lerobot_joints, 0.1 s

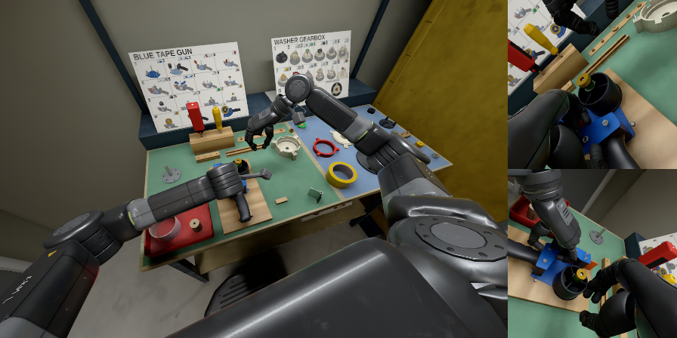R joints 55 51 -43 98 91 -79 -34, 468 -217 157, 0 0 -100, 33 94 0, 16, tips 15 31 125, 24 62 125, 6 63 125, -10 40 66, -21 39 60. L joints 60 7 -82 105 22 -93 76, 406 -94 63, 4 0 -100, -98 20 -4, 18, tips 17 -24 106, 17 -68 108, 6 -45 65, -10 -42 58, -22 -41 53. Torso joints 352. Base. Head -22 51. Camera 66 -31 578, 58 -24 -78, -38 -93 0
{"right_j1.pos": 55.1, "right_j2.pos": 50.5, "right_j3.pos": -43.2, "right_j4.pos": 97.8, "right_j5.pos": 90.9, "right_j6.pos": -78.8, "right_j7.pos": -34.4, "right_grip.pos": 17, "right_thumb_x.pos": 15.0, "right_thumb_y.pos": 31.0, "right_thumb_z.pos": 124.9, "right_index_x.pos": 23.6, "right_index_y.pos": 62.1, "right_index_z.pos": 125.5, "right_middle_x.pos": 6.2, "right_middle_y.pos": 62.7, "right_middle_z.pos": 125.3, "right_ring_x.pos": -9.8, "right_ring_y.pos": 39.8, "right_ring_z.pos": 66.0, "right_little_x.pos": -21.5, "right_little_y.pos": 39.2, "right_little_z.pos": 59.9, "left_j1.pos": 59.7, "left_j2.pos": 7.1, "left_j3.pos": -81.8, "left_j4.pos": 104.8, "left_j5.pos": 22.4, "left_j6.pos": -92.9, "left_j7.pos": 76.3, "left_grip.pos": 19, "left_thumb_x.pos": 16.9, "left_thumb_y.pos": -23.8, "left_thumb_z.pos": 106.1, "left_index_x.pos": 17.0, "left_index_y.pos": -68.4, "left_index_z.pos": 107.8, "left_middle_x.pos": 6.4, "left_middle_y.pos": -44.9, "left_middle_z.pos": 65.1, "left_ring_x.pos": -9.8, "left_ring_y.pos": -41.6, "left_ring_z.pos": 58.0, "left_little_x.pos": -21.7, "left_little_y.pos": -41.1, "left_little_z.pos": 52.7, "t1.pos": 351.6, "forward.pos": 0.0, "left.pos": 0.0, "turn_left.pos": 0.0, "pan.pos": -22.2, "tilt.pos": 50.7}

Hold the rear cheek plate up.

{"right_j1.pos": 55.1, "right_j2.pos": 50.6, "right_j3.pos": -43.2, "right_j4.pos": 97.8, "right_j5.pos": 90.8, "right_j6.pos": -78.9, "right_j7.pos": -34.3, "right_grip.pos": 17, "right_thumb_x.pos": 15.3, "right_thumb_y.pos": 31.2, "right_thumb_z.pos": 124.1, "right_index_x.pos": 23.6, "right_index_y.pos": 62.2, "right_index_z.pos": 125.5, "right_middle_x.pos": 6.2, "right_middle_y.pos": 62.8, "right_middle_z.pos": 125.2, "right_ring_x.pos": -9.9, "right_ring_y.pos": 39.7, "right_ring_z.pos": 65.9, "right_little_x.pos": -21.3, "right_little_y.pos": 39.2, "right_little_z.pos": 60.0, "left_j1.pos": 59.9, "left_j2.pos": 7.1, "left_j3.pos": -81.5, "left_j4.pos": 105.3, "left_j5.pos": 22.7, "left_j6.pos": -93.5, "left_j7.pos": 76.2, "left_grip.pos": 14, "left_thumb_x.pos": 16.7, "left_thumb_y.pos": -25.3, "left_thumb_z.pos": 105.3, "left_index_x.pos": 17.2, "left_index_y.pos": -64.5, "left_index_z.pos": 106.6, "left_middle_x.pos": 6.5, "left_middle_y.pos": -44.9, "left_middle_z.pos": 65.0, "left_ring_x.pos": -9.9, "left_ring_y.pos": -41.0, "left_ring_z.pos": 58.6, "left_little_x.pos": -21.5, "left_little_y.pos": -41.1, "left_little_z.pos": 52.8, "t1.pos": 351.6, "forward.pos": -0.1, "left.pos": -0.2, "turn_left.pos": 0.0, "pan.pos": -22.2, "tilt.pos": 50.7}
